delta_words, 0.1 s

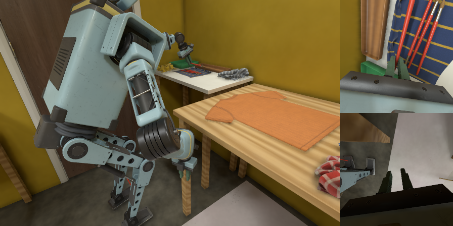R 33 665 634, 1 100 1, 85 0 -52, 24. L 140 270 1402, 38 91 18, -77 42 -48, 10. Base. Camera 1127, -3 44 90, 100 6 0

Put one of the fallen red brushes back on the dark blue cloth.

R right 0 L right 1 down 6 away 1 tipaway 0 close 3 B500500500
